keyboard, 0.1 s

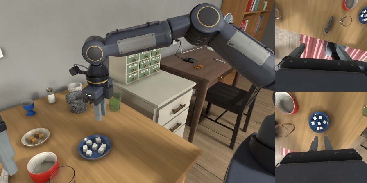R -112 363 492, 0 100 0, 30 0 95, 21. L -200 209 113, 0 100 0, 55 0 83, 110. Base. Camera 529, 2 48 88, 100 -4 0

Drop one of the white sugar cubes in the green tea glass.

R> a8 f20 q1
